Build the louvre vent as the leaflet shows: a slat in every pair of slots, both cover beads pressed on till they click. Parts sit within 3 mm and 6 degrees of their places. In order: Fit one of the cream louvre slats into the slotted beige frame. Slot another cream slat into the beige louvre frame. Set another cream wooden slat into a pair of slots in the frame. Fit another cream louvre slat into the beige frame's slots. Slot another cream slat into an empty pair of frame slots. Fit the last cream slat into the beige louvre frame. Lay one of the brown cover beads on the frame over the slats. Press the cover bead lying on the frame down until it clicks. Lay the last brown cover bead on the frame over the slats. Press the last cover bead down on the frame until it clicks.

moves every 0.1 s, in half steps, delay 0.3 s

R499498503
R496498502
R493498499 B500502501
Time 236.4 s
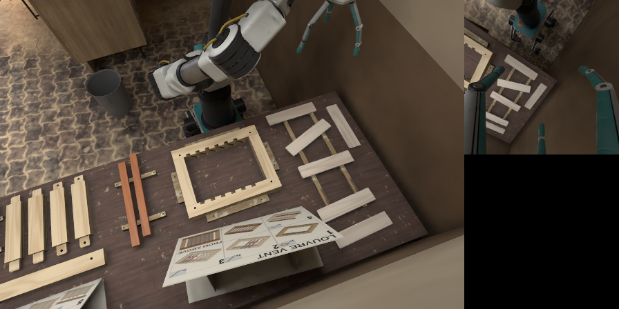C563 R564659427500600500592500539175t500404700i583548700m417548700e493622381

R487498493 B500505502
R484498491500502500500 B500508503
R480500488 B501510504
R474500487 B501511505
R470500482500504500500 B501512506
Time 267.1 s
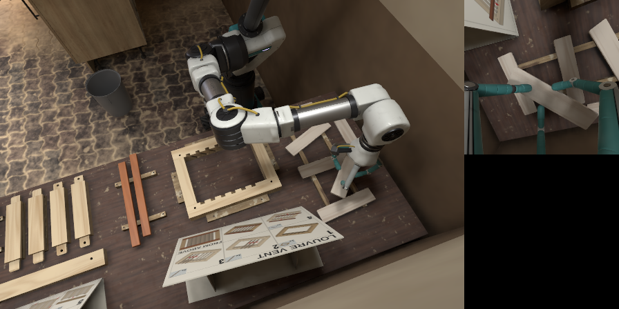C563 R577714333496600493547508588046t500472680i527514680m473514679e488656349

hold
hold
hold
hold
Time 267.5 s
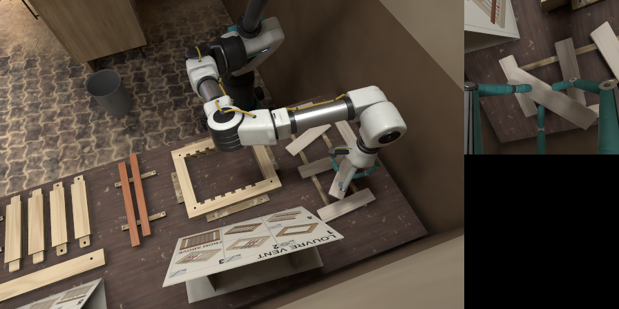C563 R575714332497600493547507588046t500472680i527514680m473514679e487656348

hold
hold
R500492504e504512498
R500478504e506520499
R498458505497500499500e512524505
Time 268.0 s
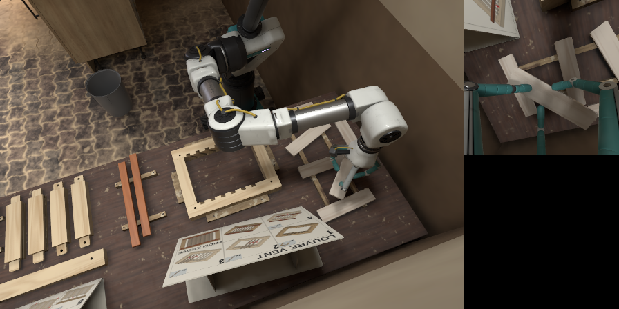C563 R576714332496600493547507588046t500472680i527514680m473514679e488656349

R499440507e515512515
R499426507497500499500e520500523
R498432505e520488528
R499438503e519482531
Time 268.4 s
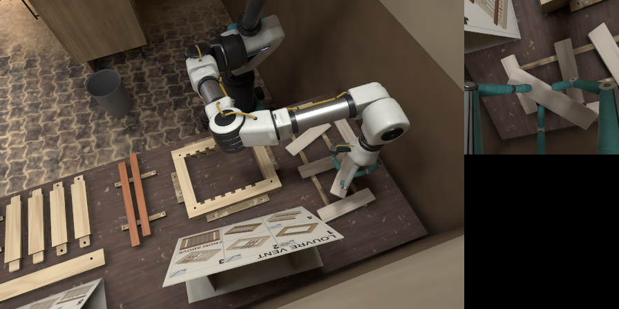C563 R576710333497600493547508588046t500472680i527514680m473514679e489658349

R501442502e517474532
R502448504e515472531
R501454502e515472531
R501454502e516470532
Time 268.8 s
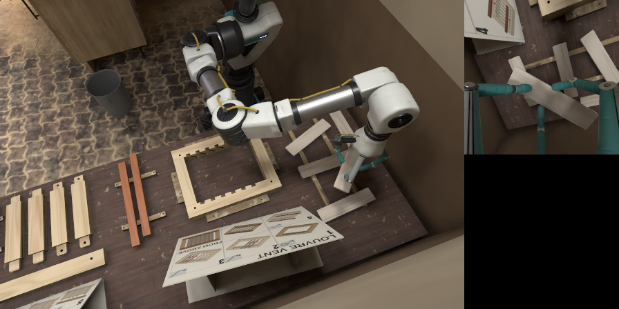C563 R576698333497600492547508588046t500472679i527514680m473514679e491656353

R501446502e518468536
R501446502e520468537
R503454501e523472538
R502464499501500502500e522476536
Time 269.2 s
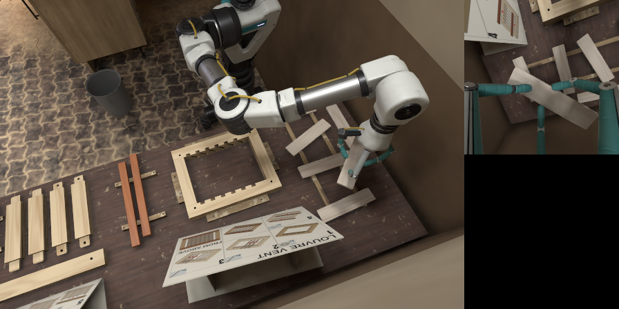C563 R576690333497600492547508588046t500472679i527514680m473514679e493650358

Re521488530
R500494500
hold
hold
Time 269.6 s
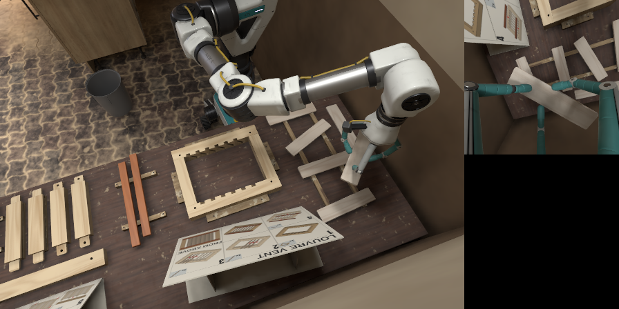C563 R576682333497600493547508588046t500472679i527514680m473514679e496645364

hold
hold
hold
R480502504501496502500e484500491
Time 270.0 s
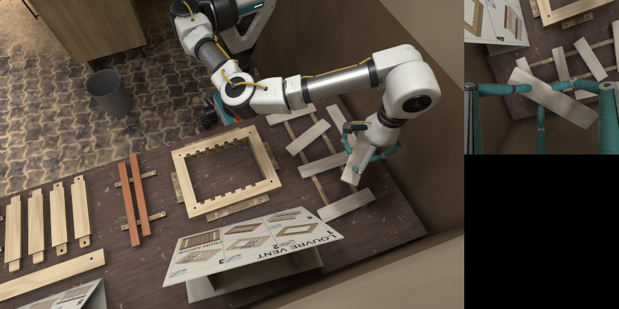C563 R576683332496600493547508588046t500472679i527514680m473514679e498645366

R454508507501488506500e456500479
R414520509501478511500e415494462
R381530513501470518500e383474457
R359536514502466520500e360450461
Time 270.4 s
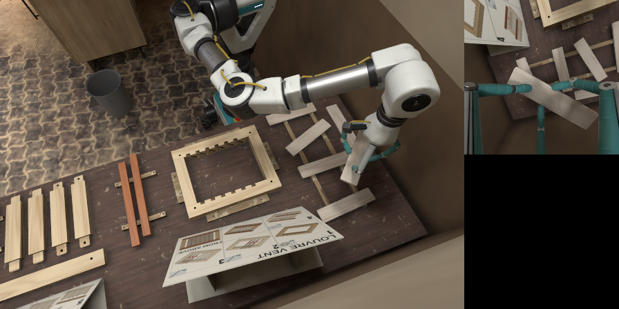C563 R574683332496600493546508588046t500472679i527514680m473514679e497645366

R349538517501464522500e356428475
R348540518503464521500e363418489
R348540518504464523500e372410504
R348542518504464523500e381434508
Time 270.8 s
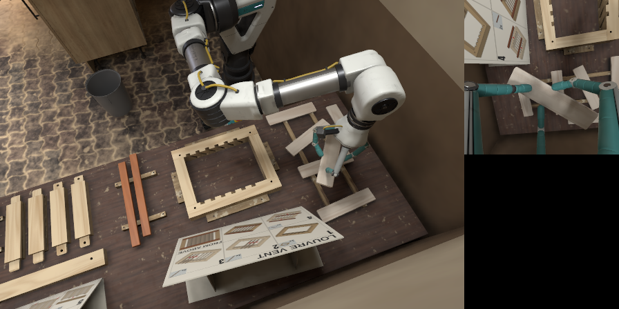C563 R554688334488599491530512595046t500472679i527514680m473514679e479642359

R348540515504464523500e384448514
R348542518504464523500e387470514
R347542516504464523500e387490514
R348540518503464521500e385510515
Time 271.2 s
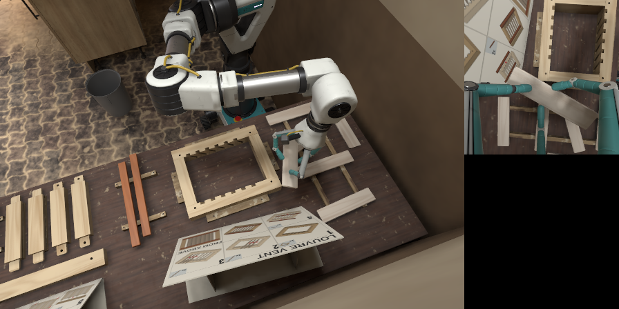C563 R528695336477597488507514599046t500472679i527514680m473514679e456627358

R349542517503464521500
R357542515503466521500
R372542516502468520500
R407536513500476516500
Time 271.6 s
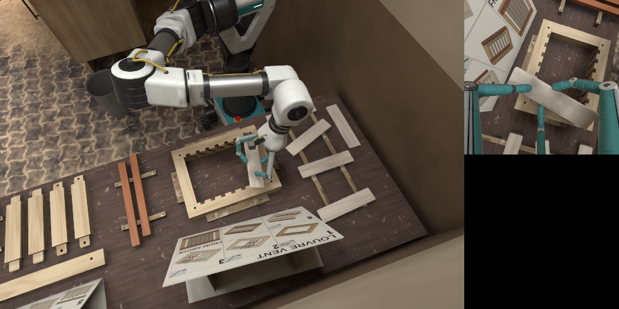C563 R501703338468593484484512598046t500472679i527514680m473514679e436624361

R443528509
R476516506500494504500
hold
hold
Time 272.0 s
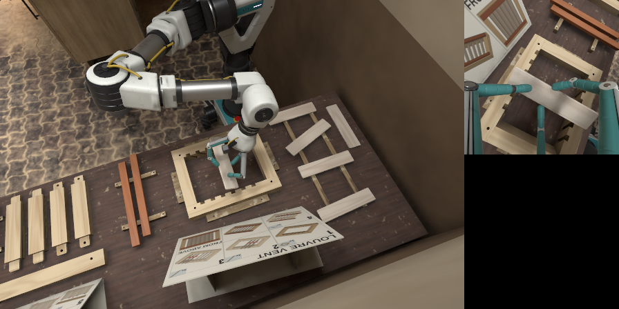C563 R480710340463590478466509594046t500472679i527514680m473514679e418630365

hold
hold
hold
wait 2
R501496502
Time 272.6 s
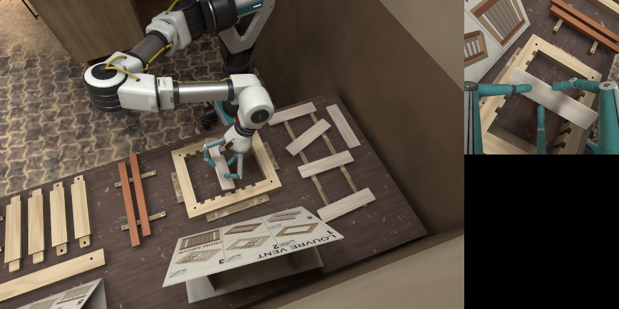C563 R478712340462590478465508593046t500472679i527514680m473514679e416631365

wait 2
R501500502498500508500
R500508500494500515500e531490490
R500518500490500528500e561476482
R498526501488500536500e584472479
R497532504486500540500e598486475
R499534503486500537500e598494478
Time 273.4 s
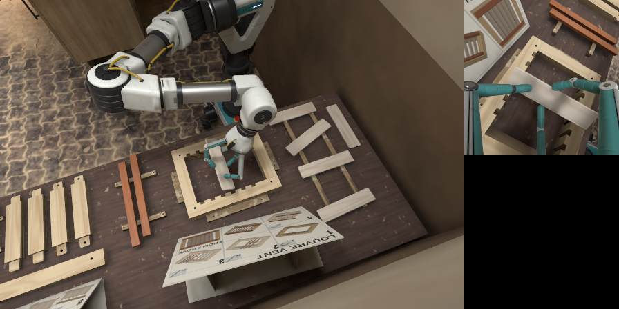C563 R478712340457587477464508593046t500472679i527514680m473514679e418631364

R504534503490500528500e583496484
R507530505494498517500e563498490
R514528508e545500494
R519526510
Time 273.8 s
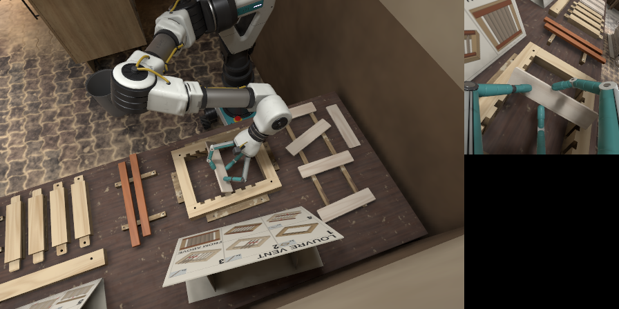C563 R476717339440574471463506593046t500472679i527514680m473514679e434627361

R524524510500500500500
R525524509
R522518511
R516514509
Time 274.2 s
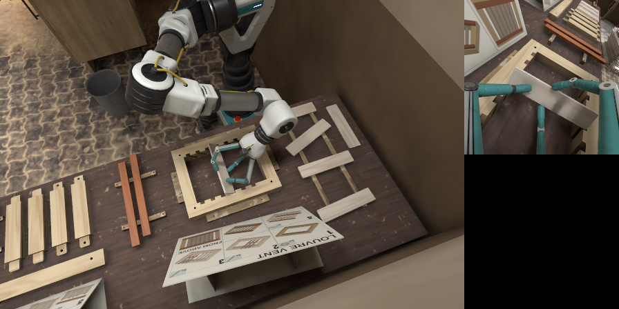C563 R478722340436570469462506592046t500472679i527514680m473514679e444626359

R510506506
hold
hold
hold
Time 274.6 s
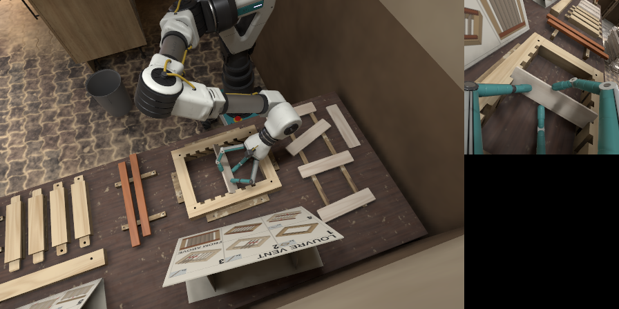C563 R482726341436570469462506592046t500472679i527514680m473514679e448629358

R505494504t500499500i496499499m504499499
R507490505t500496503i500501502m500502502
R516484507t500492506i504504505m496504506
R519476510t500492506i505505506m494505506
R522466511i505503504
R523452508t500499501e508474507
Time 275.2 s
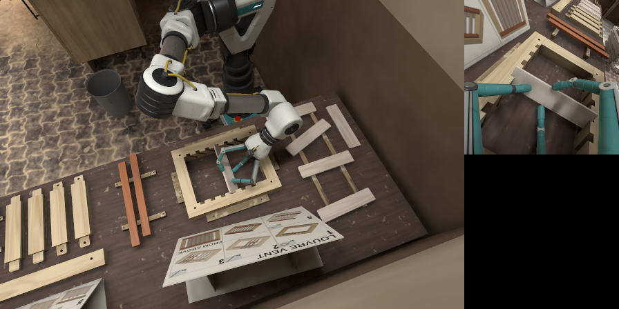C563 R482726341436570469462506592047t500470680i527514680m473514680e449629358

R523440505503500494500e505446518
R529434502507500484500e485436522
R534444495517502468500e449452519
R540462489524502452500e415486512
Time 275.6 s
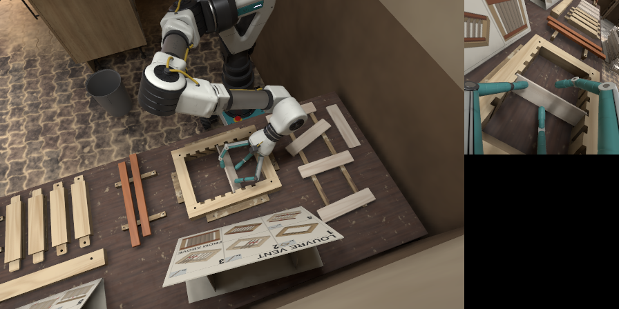C563 R485721343436570469462506592062t500462686i532518686m468519686e451626359

R545480482529502441500e389516506
R547486478530500435500e382540506
R546488479531500432500
R543492479530500435500
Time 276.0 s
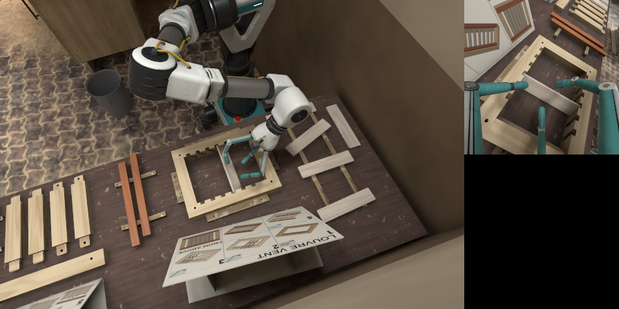C563 R492713342447581475464505593062t500463686i532518686m468519686e445618362

R536496482525500445500
R527496487517500461500
R518496495510500476500
hold
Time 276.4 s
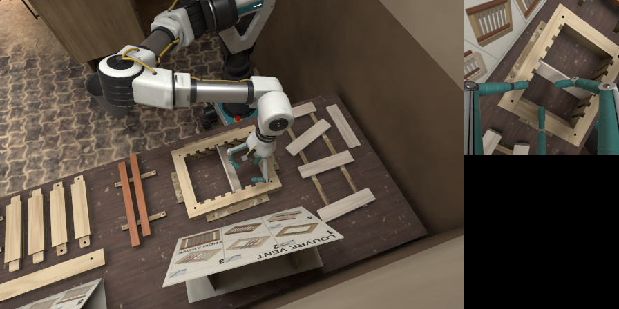C563 R502712340481598492465501594062t500463686i532518686m468519686e426625363

hold
hold
hold
hold
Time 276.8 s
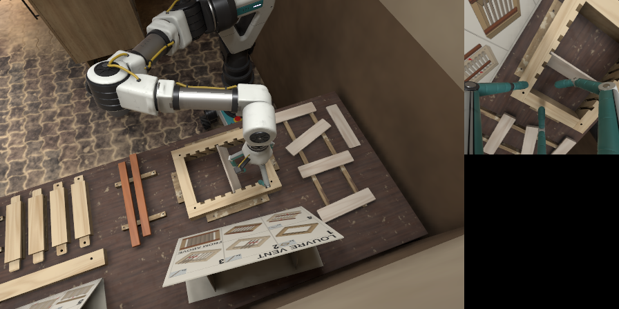C563 R506712338500600500465500594062t500463686i532518686m468519686e419629365

hold
R500500504
hold
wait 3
Rt500492505i507504505m493504505
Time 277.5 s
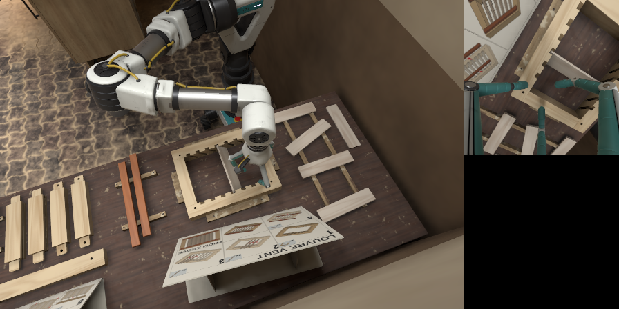C563 R506712338500600500465500594062t500463686i532518686m468519686e419629365

Rt500479511i523514512m477513512
Rt500455513i539523513m464521513
Rt500452508i538522508m466520509
Ri527516501m472516502
Rt500486499i512507499
hold
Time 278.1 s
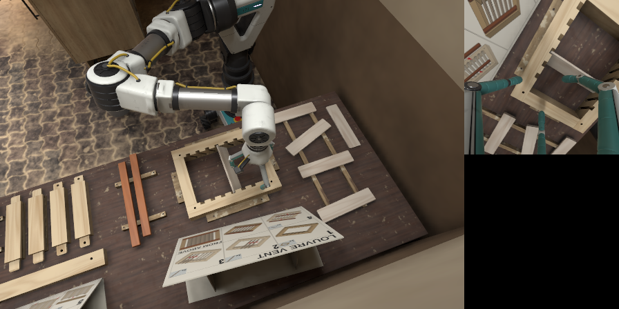C563 R506712338500600500465500594115t500438698i557533698m444532698e419629365

hold
R513496499t500503500i497498500m503498500
R529496495t500508500i492496500m508496500
R558496489t500512500i490494500m510494500
R577496483500498500500t500511500i490494500m509495500e577492478
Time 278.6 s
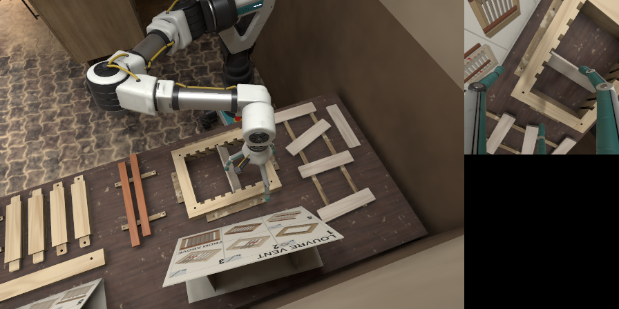C563 R506712338500600500465500594175t500404700i583548699m416548700e419629365

R593494478t500511500i490494500m509495500e590492478
R597494476t500511500i490494500m509495500e596496479
R598494475t500511500i490494500m508495499e598500483
R598496475500498500500t500511500i490494500m509495500
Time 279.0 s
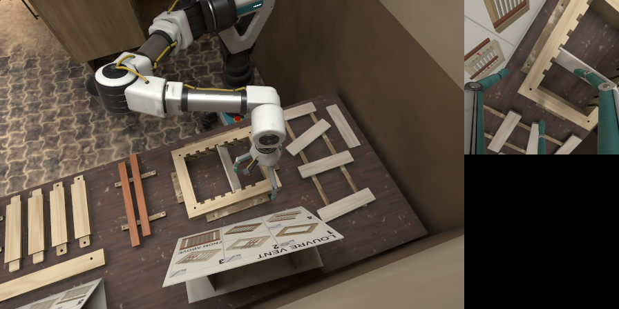C563 R514712336500600500465500594155t500416700i572542700m427542700e426629362

R598496475t500511500i490494500m509495500
R598494475t500511500i490494500m510494500
R598494475497498499500t500511500i490494500m509494500
R598494475t500511500i490494500m509494500e602512503
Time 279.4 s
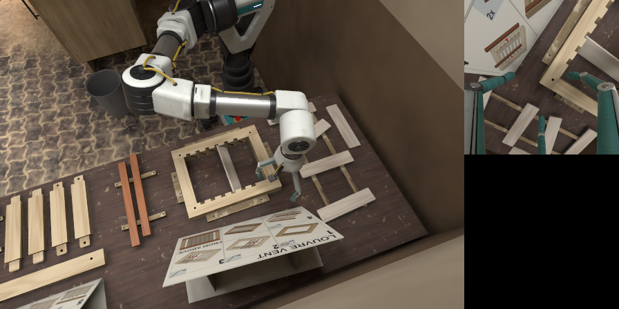C563 R530712332499600501464499593127t500430700i559534700m438536700e443627359

R598496475497498499500t500511500i490494500m510494500e610512508
R598494475499498498500t500512500i490494500m510495500e610516513
R598494475t500510500i496498500m510494500e613522518
R598494475499498498500t500505500i496498500m504498500e615526526
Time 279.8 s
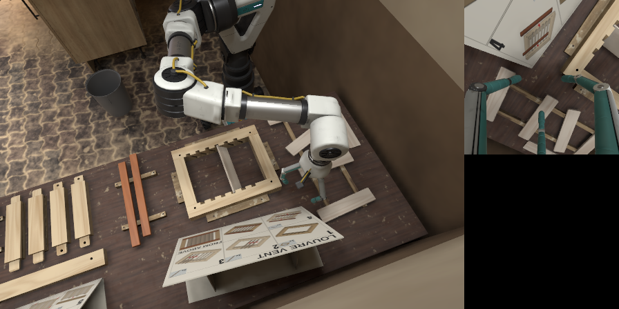C563 R546711327499600501463499593098t500445700i547527700m450529700e461629358

R598496475t500503500i497499500m504498500e624530534
R594496476497498499500t500504499i495497499m504498499e627534544
R581502481t500510498i489493498m511494498e617538547
R561506487t500501500i498499500m502499500e599536543
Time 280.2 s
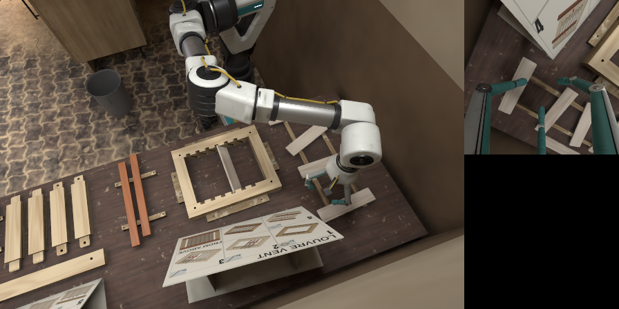C563 R563711322500600501462499592075t500458700i539522700m461522700e480632361

R536510494t500496501i503502501m498501501e567528530
R517510498t500494501
R504506500m498501500
hold
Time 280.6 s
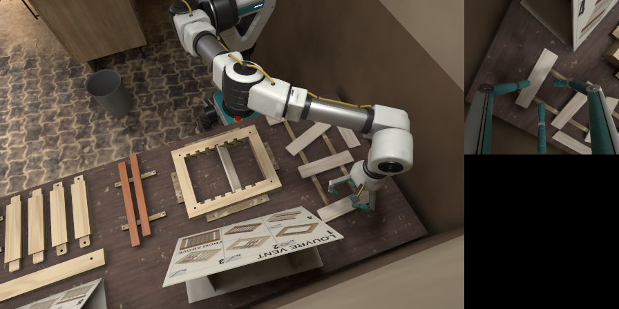C563 R577711318500600501461499592058t500465699i530517698m469518699e500637368

hold
hold
hold
hold
